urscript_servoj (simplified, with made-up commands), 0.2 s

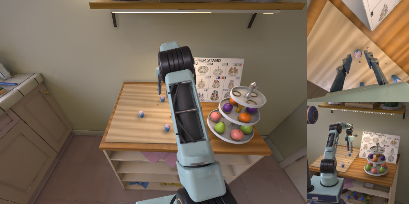R joints -3 51 -15 60 12 70 34, 668 -52 83, 0 -1 -100, -70 -71 0, 49. Torso joints 327. Base. Camera 2 122 620, 73 -11 -67, -15 -99 0
servoj([-0.0557, 0.8979, -0.2700, 1.0467, 0.2172, 1.2208, 0.5896])
rq_move(165)
set_torso([0.327])
set_base([0.000, 0.000, 0.0000])

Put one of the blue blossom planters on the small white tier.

servoj([-0.0614, 0.9087, -0.2666, 1.0738, 0.2195, 1.1840, 0.5912])
